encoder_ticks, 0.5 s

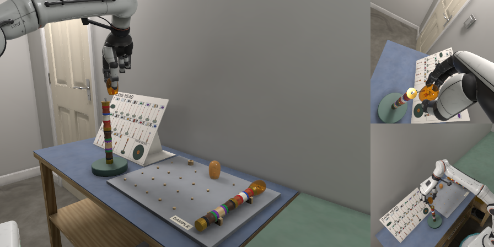R joints -16 12 65 0 103 -93, 544 277 344, -1 -1 -100, 18 98 -1, 33, tips 21 38 177, 34 93 178, 9 92 178, -14 61 80, -31 59 72. Torso joints 328. Base. Camera 220 -689 429, 54 80 -24, 83 -56 0
1861,2184,2789,2050,3224,988,33,21,38,177,34,93,178,9,92,178,-14,61,80,-31,59,72,328,0,0,2048

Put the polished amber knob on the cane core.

1854,2134,2868,2082,3196,1000,18,24,64,170,32,80,174,9,81,174,-15,61,80,-30,59,73,328,0,0,2048
